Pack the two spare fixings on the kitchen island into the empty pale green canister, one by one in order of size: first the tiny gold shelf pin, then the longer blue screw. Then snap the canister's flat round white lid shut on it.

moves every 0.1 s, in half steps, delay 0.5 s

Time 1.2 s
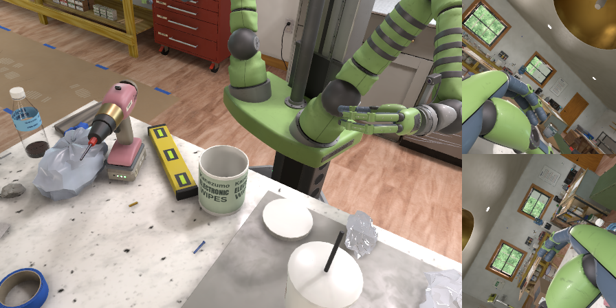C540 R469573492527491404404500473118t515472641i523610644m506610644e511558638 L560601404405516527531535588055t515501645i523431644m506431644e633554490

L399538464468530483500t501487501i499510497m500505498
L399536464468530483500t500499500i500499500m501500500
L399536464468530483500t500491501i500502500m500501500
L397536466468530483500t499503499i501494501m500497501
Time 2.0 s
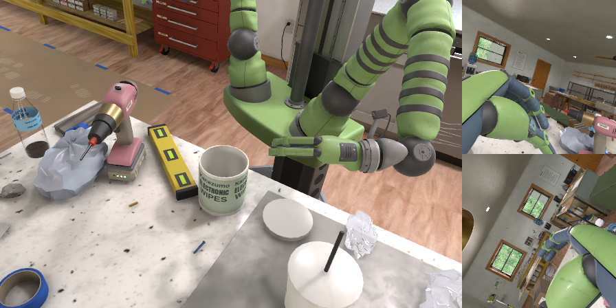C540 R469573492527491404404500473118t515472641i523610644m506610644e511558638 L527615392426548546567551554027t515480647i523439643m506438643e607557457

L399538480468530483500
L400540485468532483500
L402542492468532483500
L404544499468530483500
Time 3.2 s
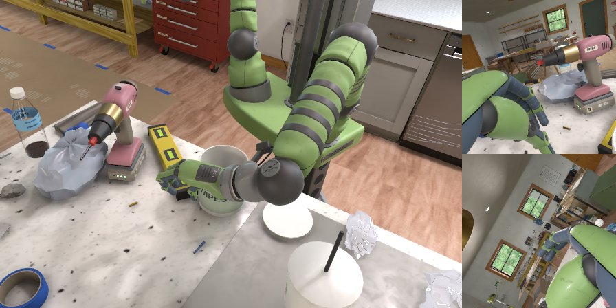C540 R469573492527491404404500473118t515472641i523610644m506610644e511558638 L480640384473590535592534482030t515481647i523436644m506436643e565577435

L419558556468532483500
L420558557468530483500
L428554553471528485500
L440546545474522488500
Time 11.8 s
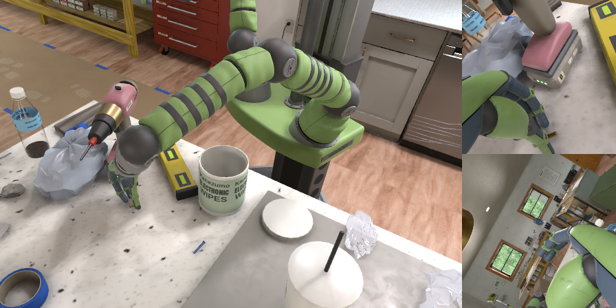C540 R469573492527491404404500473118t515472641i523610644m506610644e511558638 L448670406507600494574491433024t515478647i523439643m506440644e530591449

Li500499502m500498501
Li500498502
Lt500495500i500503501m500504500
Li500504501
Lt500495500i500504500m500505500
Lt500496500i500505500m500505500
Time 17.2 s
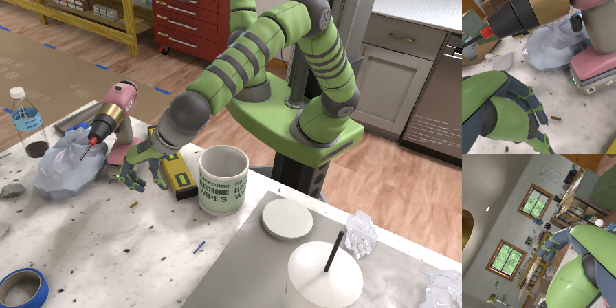C540 R469573492527491404404500473118t515472641i523610644m506610644e511558638 L462653402506600507600494504036t514485646i523434644m506433644e546569461

L476530502506454502500
L483520499503466502500
hold
hold
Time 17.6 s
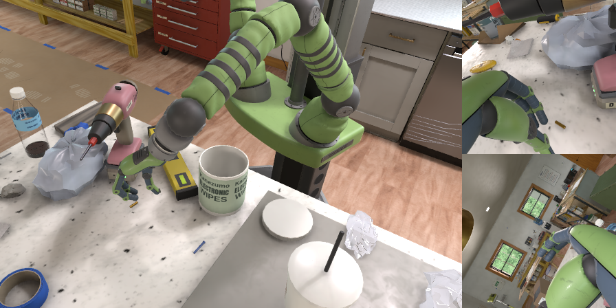C540 R469573492527491404404500473118t515472641i523610644m506610644e511558638 L456659402501599513594495534036t514485646i523434644m506433644e540570467

hold
hold
L494508511500500500500
L485518519500498500500
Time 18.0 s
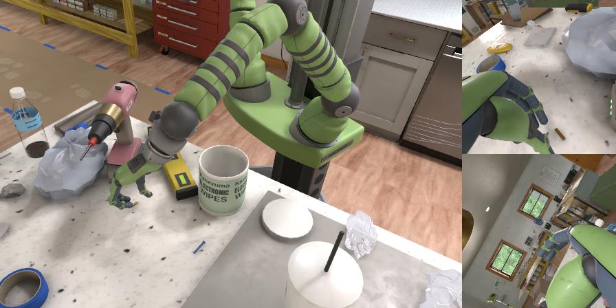C540 R468573492527491404404500473118t515472641i523610644m506610644e511558638 L452664402496599516583494555036t514485646i523434644m506433644e535572471

L480530525500496500500
L482536524
L488536516
L495530509500498500500
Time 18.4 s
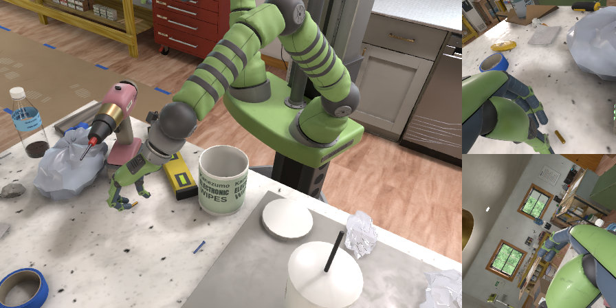C540 R469573492527491404404500473118t515472641i523610644m506610644e511558638 L452664403496599516582494557036t514485646i523434644m506433644e535572472

L499518502
L502508501
hold
hold
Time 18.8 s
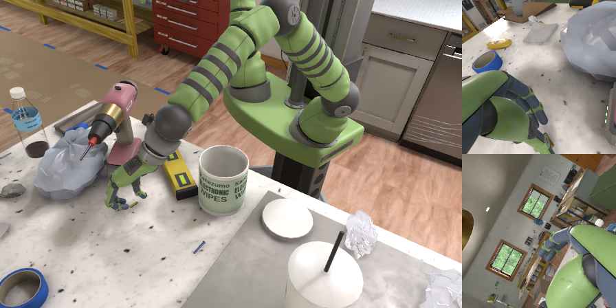C540 R468573492527491404404500473118t515472641i523610644m506610644e511558638 L448670406496599516581494558036t514485646i523434644m506433644e532574473

Lt500495500i500504500m500503501
hold
Lt500495500i500504500
Lt500495500i500504500m500503501
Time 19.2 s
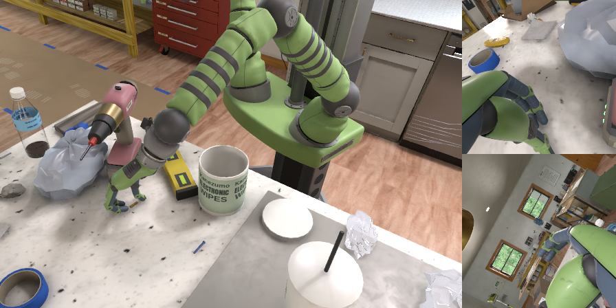C540 R469573492527491404404500473118t515472641i523610644m506610644e511558638 L448672406495599515581495559036t514485646i523434644m506435642e531575473

Lt500495500i500504500
Lt500495500i500504500m500503501
Lt500495500i500504500m500503501
Lt500495500i500504500m500503501
Lt501500500i500504500m500500501
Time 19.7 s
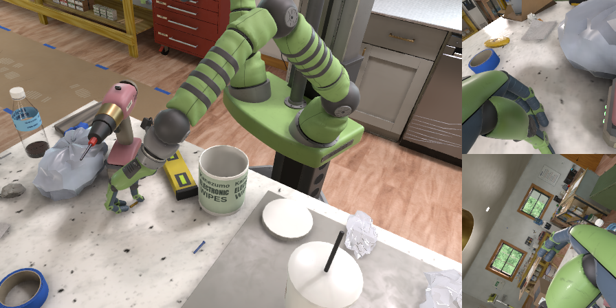C540 R468573492527491404404500473118t515472641i523610644m506610644e511558638 L448672406495599515581495559027t515480647i523438644m506437642e531575473

Lt500501500i500505500m500498501
Li500505500
Li500505500
Li500505500
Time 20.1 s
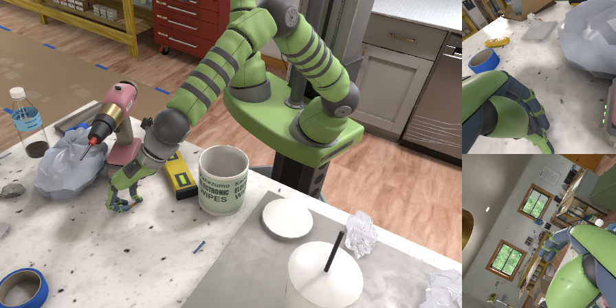C540 R469573492527491404404500473118t515472641i523610644m506610644e511558638 L448672406495599515581495559019t515475647i523444644m506440643e531575473

Li500505500
Lt500498500i500500499
Lt500494500i499501499m500500501
Lt500492500i499501498
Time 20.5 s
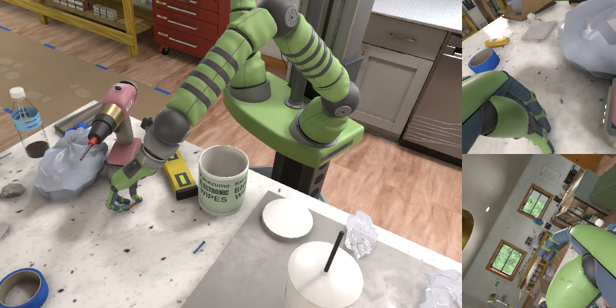C540 R469573492527491404404500473118t515472641i523610644m506610644e511558638 L448672406495599515581495559016t515475646i523449644m506439642e531575473

hold
Lt500494500i500502499m500502500
hold
hold
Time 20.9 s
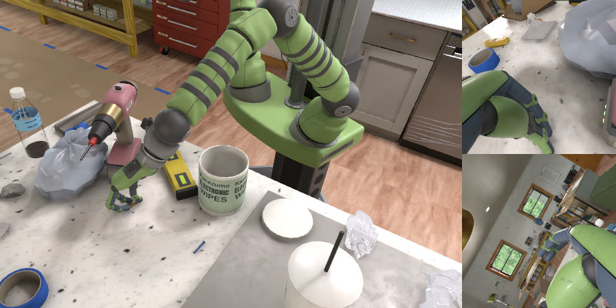C540 R469573492527491404404500473118t515472641i523610644m506610644e511558638 L448672406495599515581495559014t515475646i523454643m506439642e531575473

hold
hold
hold
L503498502e495502504
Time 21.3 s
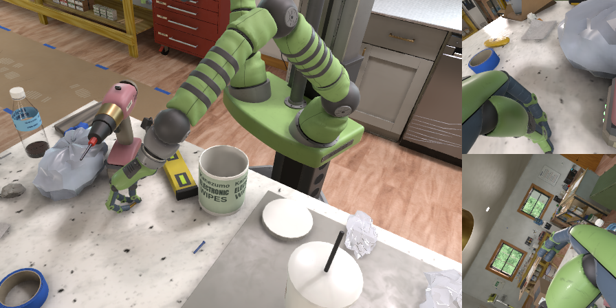C540 R469573492527491404404500473118t515472641i523610644m506610644e511558638 L448672406495599515581495559010t515472646i522456642m506439642e531575473

L503492502e497500508
L503484502e498498509
L503478500t500495500i500501500m500504499e502496507
L503480500e502496504
Lt500496500i500502500m500502500e502498501
Lt500495500i499503500m500501501
Lt500500499i500499502m500500502
Lt500497499i500500501m500503501
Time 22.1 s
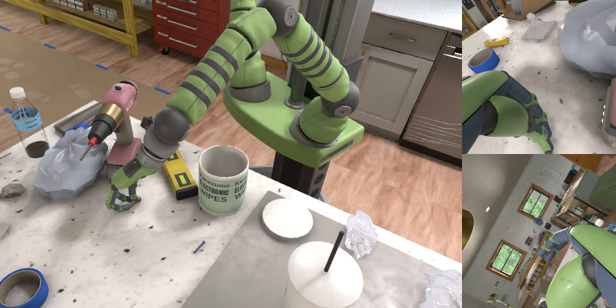C540 R468573492527491404404500473118t515472641i523610644m506610644e511558638 L448671407496599515581494559009t515471646i522456642m506439643e531575474

Lm500504500
Lt500495500m500505500
Lt501491499i500498500m500498499
Lt501491500m499498500
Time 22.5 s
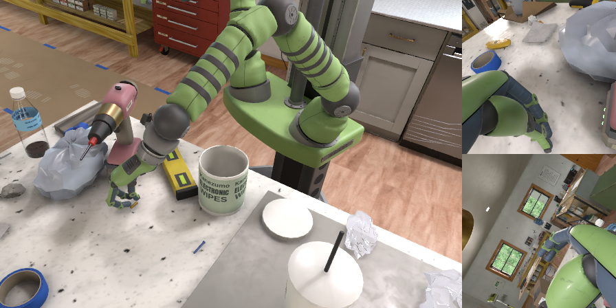C540 R469573492527491404404500473118t515472641i523610644m506610644e511558638 L448669407496599516581494559004t515468647i523456643m506443643e532574474

Lt501491499i500498500
Lt501492499i500498500m500498499
Lt501492499i500498500m500498499
Li500498500
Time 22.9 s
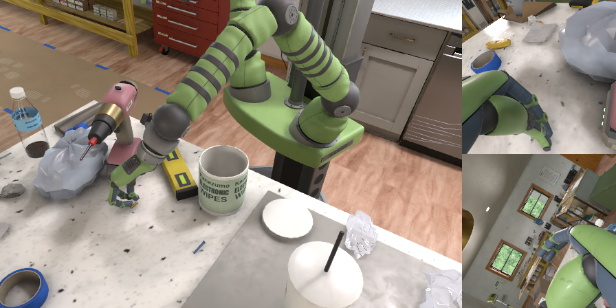C540 R469573492527491404404500473118t515472641i523610644m506610644e511558638 L448669407496599516581494559000t515464646i523454644m506447643e532574474

Lt501495500i499498500m500497500
Lt501496500i499498500m500497500
Lt501496500i499498500m500497501
Li499498500m500496501
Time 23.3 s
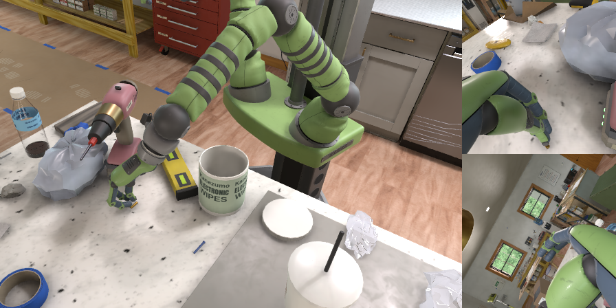C540 R469573492527491404404500473118t515472641i523610644m506610644e511558638 L448669407496599516581494559000t515457645i524448645m506443642e532574474

Li499498500
Li499498500m500497500
Li499498500m500497500
Li499498500m500497501
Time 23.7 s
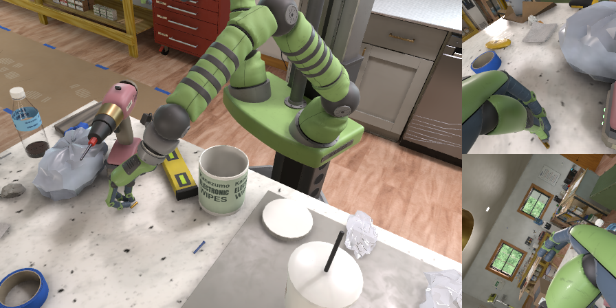C540 R469573492527491404404500473118t515472641i523610644m506610644e511558638 L448669407496599516581494559000t516454645i523444646m505440642e532574474

Li499497500m500496501
L509498507499494504500i499497500m500496501
L516498512497490508500i499497500m500496500
L522498517497486510500i500497500m500496500
L526498518497484510500m500496500
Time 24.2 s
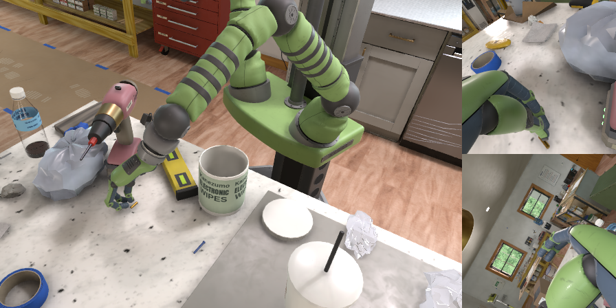C540 R469573492527491404404500473118t515472641i523610644m506610644e511558638 L448669407496599516581494559000t516452645i522440646m505435643e532574474

L526498518497482510500i500497500m500496500
L526498518495484509500m500496500
L520498513498488506500i500497499m500496500
Li500497499m500496500
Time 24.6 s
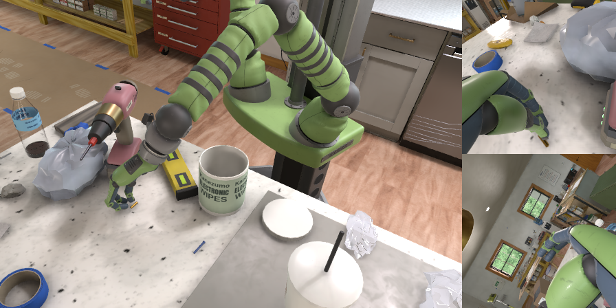C540 R468573492527491404404500473118t515472641i523610644m506610644e511558638 L449669408493599514579497561003t516452645i521436646m505430644e534571476

Lm500496500
Li501496500m500496500
Li501496500m500496500
Li501496500m500496500
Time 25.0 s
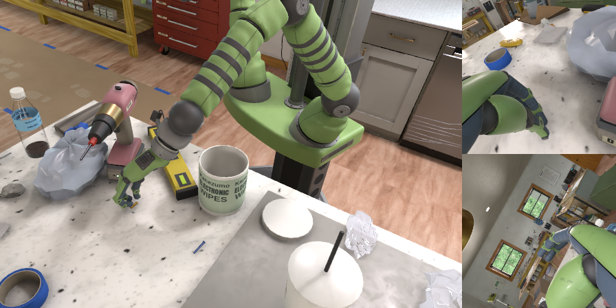C540 R469573492527491404404500473118t515472641i523610644m506610644e511558638 L452669410487598512574502568007t517451645i521433646m506426644e538568477

L502500501499500502500i500496500m500496500
L502502501498502503500i500496500m500496500
L502506501i500496500m500496500
L503510500i500496500m500496500
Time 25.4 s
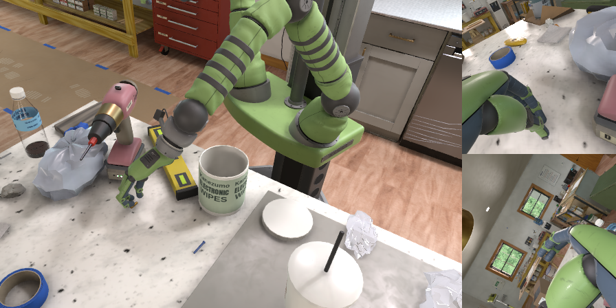C540 R468573492527491404404500473118t515472641i523610644m506610644e511558638 L453669411485598511572503570012t517451645i521429645m506420644e540566478

L502514501i500496500m500496500
L503516500i500496500m500496500
L502516501i501496500m500496499
L502512501i501496500
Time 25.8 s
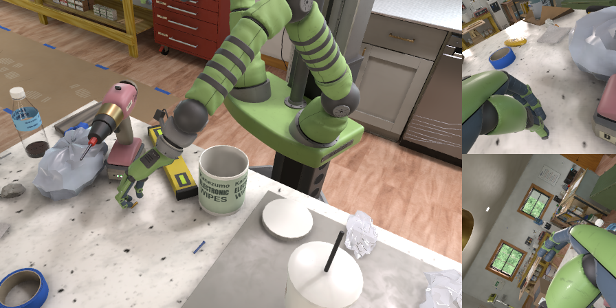C540 R468573492527491404404500473118t515472641i523610644m506610644e511558638 L453669411485598511572503569016t517451645i522425645m506416644e540566478

L502508501i501496500m501497500
L502508501500500500500t500499500i500496500m501496501
Lt500498500i500496500
Lt501497499i500496499
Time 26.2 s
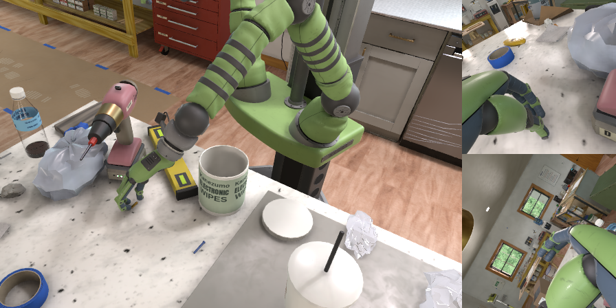C540 R469573492527491404404500473118t515472641i523610644m506610644e511558638 L453672411484598510572504569022t517451645i522419645m506410644e541567475

Li500497499
Li500497499m499499500
L502508501500500500500i500497500m499499501
L503508502496498505500
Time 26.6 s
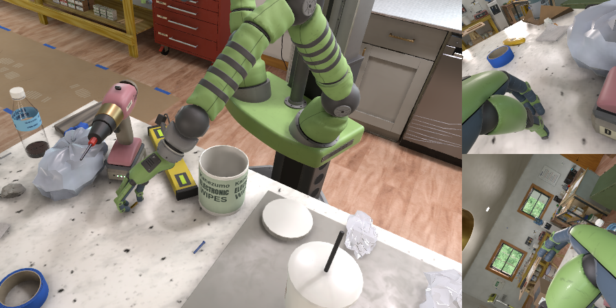C540 R469573492527491404404500473118t515472641i523610644m506610644e511558638 L453672411484598510572505569025t517451645i523415645m506408644e541567474

L506508502494496508500
L506508502494496508500m500500501
Lm500501500
hold
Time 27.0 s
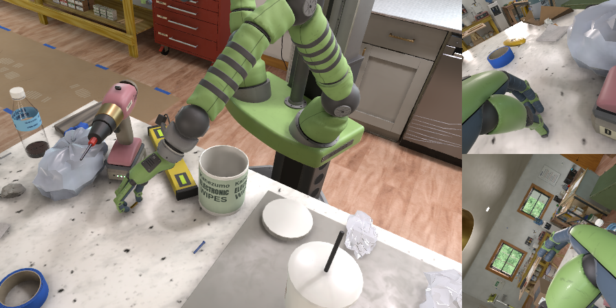C540 R469573492527491404404500473118t515472641i523610644m506610644e510558638 L453672411483598509572506569025t517449644i523410644m506408643e541567474

hold
hold
Lt498509501
Lt498511502
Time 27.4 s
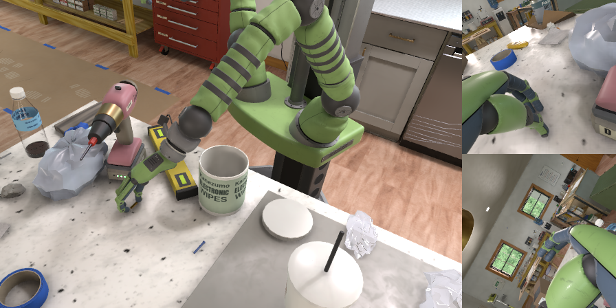C540 R469573492527491404404500473118t515472641i523610644m506610644e510558638 L453673411479598505571511570026t518448644i523408644m506407644e546565469

hold
Lt498510501
Lt498511501
hold
hold
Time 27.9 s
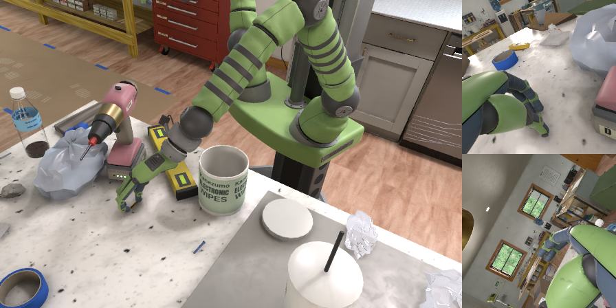C540 R469573492527491404404500473118t515472641i523610644m506610644e511558638 L453673411479598505570512570026t518449644i523409644m506408644e547565469

Lt498510501
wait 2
L502508501505500491500
L496500499506500482500t498508501
L491492498506498476500
L492492497503498480500
L496496499m500499500
L501500498501500493500m501498500
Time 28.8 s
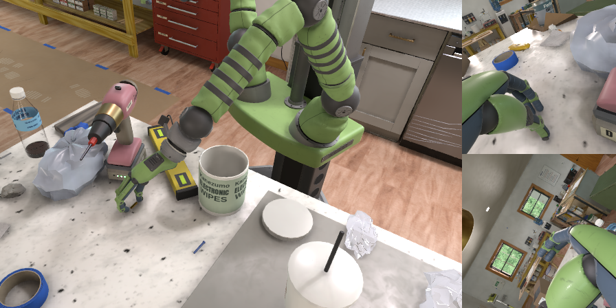C540 R468573492527491404404500473118t515472641i523610644m506610644e511558638 L453672410479598505570512570030t517453644i523408644m506408644e545565470

L503504500t500502500m501497500
Lt500503500
L502504501500500500500t499504501m500497501
Lt499504501m499497501
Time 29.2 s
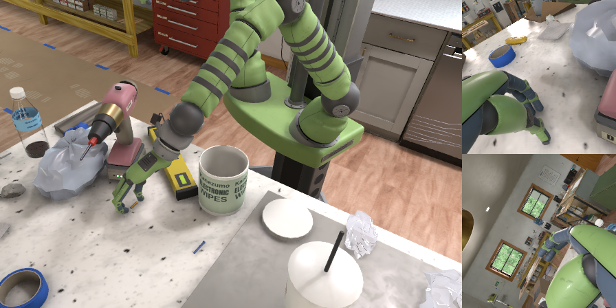C540 R468573492527491404404500473118t515472641i523610644m506610644e511558638 L452672410489599508570502571036t516460645i523408644m506409644e533570483

Lt499504500m498498501
Lt500504500
Lt500505500
hold
